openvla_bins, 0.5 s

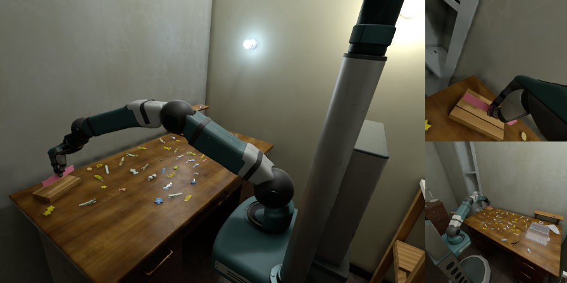R -581 119 873, -18 93 31, -90 -29 34, 0, tips 15 40 125, 17 52 126, 5 41 66. Base. Camera 1342, 8 -91 -41

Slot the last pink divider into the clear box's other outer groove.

150 114 164 127 141 135 0 128 128 128 128 128 128 128 128 128 128 128 128
